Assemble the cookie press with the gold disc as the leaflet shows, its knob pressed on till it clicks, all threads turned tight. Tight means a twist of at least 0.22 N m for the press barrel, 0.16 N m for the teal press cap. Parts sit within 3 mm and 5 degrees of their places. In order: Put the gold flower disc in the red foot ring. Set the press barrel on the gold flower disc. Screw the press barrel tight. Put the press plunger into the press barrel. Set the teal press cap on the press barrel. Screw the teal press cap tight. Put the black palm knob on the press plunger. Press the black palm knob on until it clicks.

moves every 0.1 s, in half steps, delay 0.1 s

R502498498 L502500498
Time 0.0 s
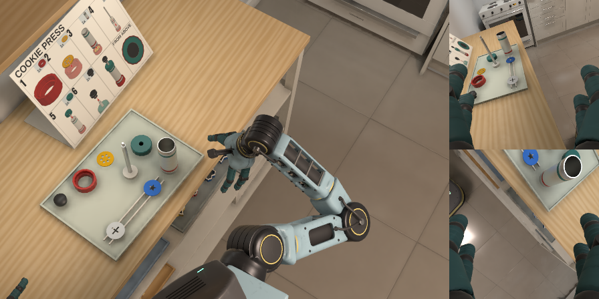C560 R509832425463591518475471593112t519434631i519566631m481566631r481434631e579831385 L409833334562527574569528433112t519566631i519434631m481434631r481566631e422848240

B501497498
B503490494
R502500500 L502498500 B506481488
B509470481
B511461475
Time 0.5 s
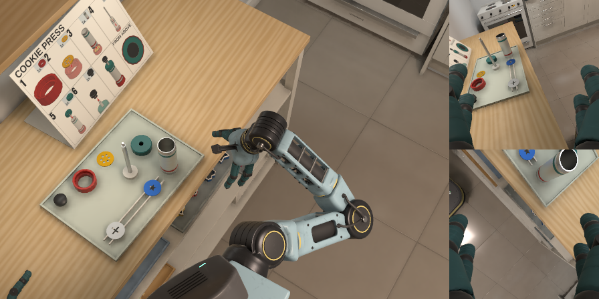C560 R514831431464591520478471593112t519434631i519566631m481566631r481434631e583831390 L412833343564526572567528431112t519566631i519434631m481434631r481566631e422848250

B513452470
B515446466
B516440463
B517437461
B517434459
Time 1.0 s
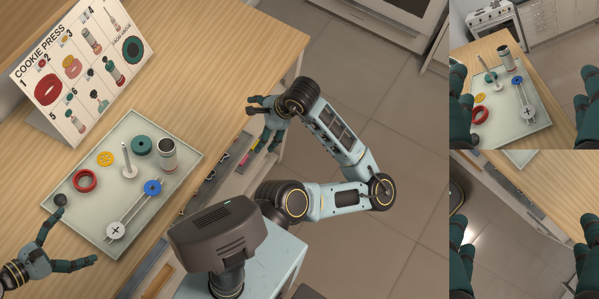C560 R538832459467591524490471595112t519434631i519566631m481566631r481434631e602831409 L426833384572526564558528423112t519566631i519434631m481434631r481566631e424848289

B517434459
B517435459
B516439461
B515443464
B514450469
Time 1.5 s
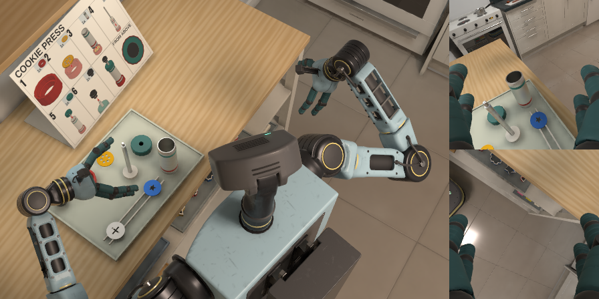C560 R570832486470591528503472596112t519434631i519566631m481566631r481434631e626831427 L449833428581527553546528416112t519566631i519434631m481434631r481566631e433848334

B512457473
B510466478
B507475484
B505486491
hold
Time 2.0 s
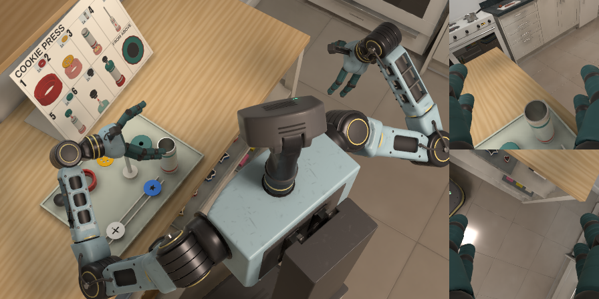C560 R588832498472591530510472595112t519434631i519566631m481566631r481434631e638831435 L462833449584527547540528413112t519566631i519434631m481434631r481566631e439848355

hold
hold
hold
hold
hold
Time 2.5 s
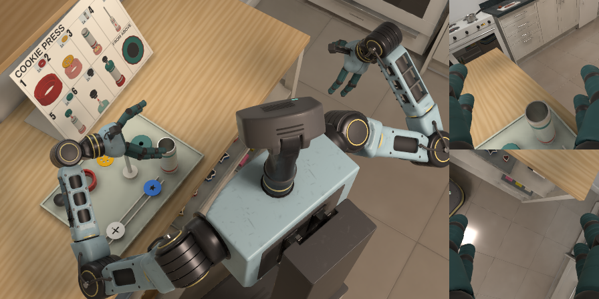C560 R587832497472591530510471595112t519434631i519566631m481566631r481434631e638831435 L461833448584527547540528413112t519566631i519434631m481434631r481566631e439848356

hold
hold
hold
hold
hold
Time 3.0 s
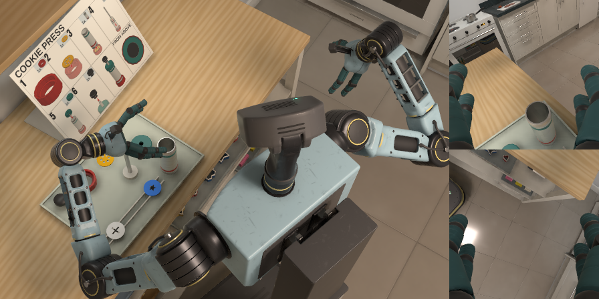C560 R587832497472591530510471595112t519434631i519566631m481566631r481434631e638831435 L461833448584527547540528413112t519566631i519434631m481434631r481566631e439848356

hold
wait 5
L493498513486496503500t500497500i500504500m500504500r500496500
L487498531471492509500t500488500i500512500m500512500r500488500
L477496554451486514500t500488500i500512500m500512500r500488500
L472496571437480517500t500489500i500511500m500511500r500489500
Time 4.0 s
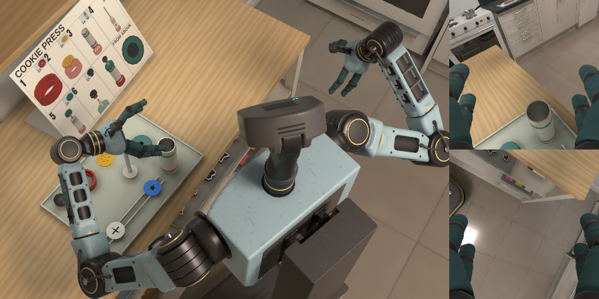C560 R587832497472591530510471595112t519434631i519566631m481566631r481434631e638831435 L460833451583532546541521411102t519559631i519440631m481440631r481560631e437845360

L467494581428472522500t500489500i500511500m500511500r500489500
L465494585424464525500t500489497i500511498m500511498r500489498
L463494583424458529500t500489492i500511494m500511494r500489494
L462500577426454530500t500486485i500512487m500512487r500488487
L461514562430450532500t500485484i500516483m500516483r500484483
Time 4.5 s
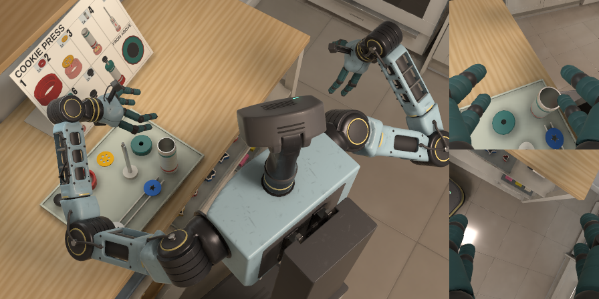C560 R587832497472591530510471595112t519434631i519566631m481566631r481434631e638831435 L453834467568564537557486419068t519541627i519457628m481457628r481543628e432827380

L459530542435448534500t500487487i500514485m500514485r500486485
L459548518439444537500t500497497i500506496m500506496r500494496
L458564498441442539500t500492496i500513495m500513495r500487495
L457574486445438541500t500498499i500503499m500503499r500497499
L458580479449436542500t500490494i500514492m500514492r500486492
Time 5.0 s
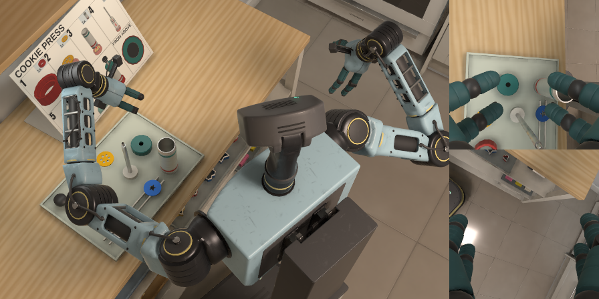C560 R587832498472591530510471595112t519434631i519566631m481566631r481434631e638831435 L445842473540589522585473455035t519526613i519474614m481474614r481526614e434818389

L458584477454436546500t500502499i500498497m500498497r500502497
L456590476460436548500t500497497i500505496m500505496r500495496
L448600474467446541500t500505501i500494500m500494500r500506500
L441612471479458532500t500503501
L437618467488474521500i500495501m500495501r500505501
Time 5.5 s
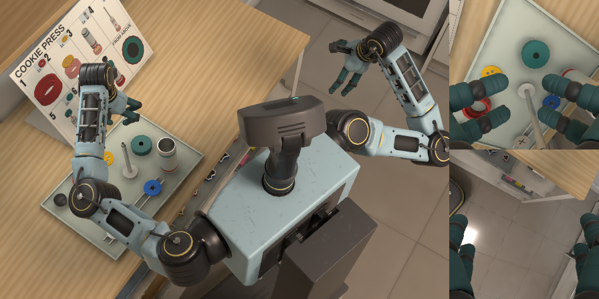C560 R587832498472591530510471595112t519434631i519566631m481566631r481434631e638831435 L435860469507600504600493499030t519524610i519478610m481478610r481522610e436820391

L437618465
L443606469e496530478
L454588474
L470558482
hold
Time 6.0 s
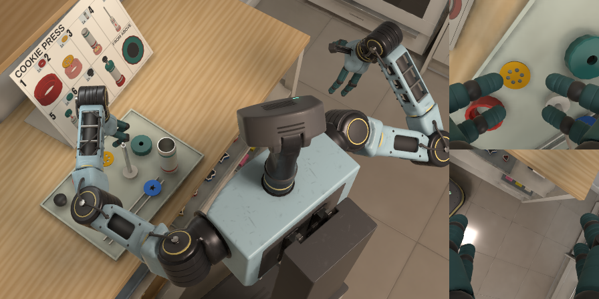C560 R587832497472591530510471595112t519434631i519566631m481566631r481434631e638831435 L424881463500600500600500508036t519526611i519474611m481474611r481526611e436825387

hold
hold
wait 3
L500498496
L499498494
hold
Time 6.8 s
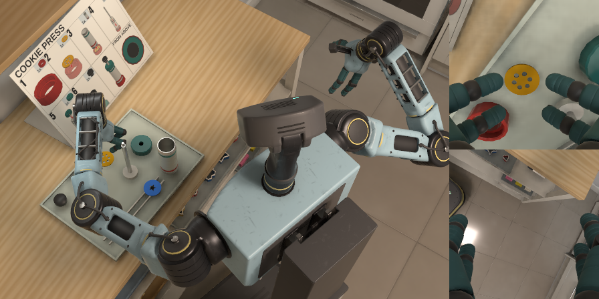C560 R587832498472591530510471595112t519434631i519566631m481566631r481434631e638831435 L423884463500600500600500508036t519526611i519474611m481474611r481526611e435826387

hold
hold
hold
L499518492
L499538484
L498556480
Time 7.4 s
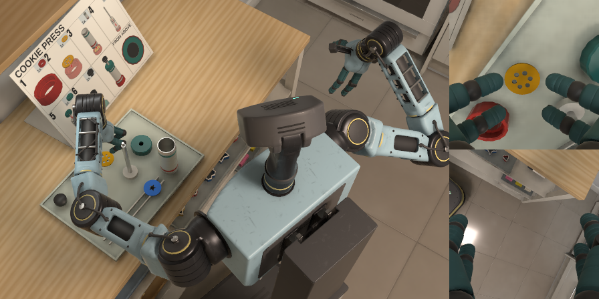C560 R587832498472591530510471595112t519434631i519566631m481566631r481434631e638831435 L423886462500600500600500508036t519526611i519474611m481474611r481526611e435827386

L498560480
L499552484500502500500
L499542490
L499526494
L500512498500500500500
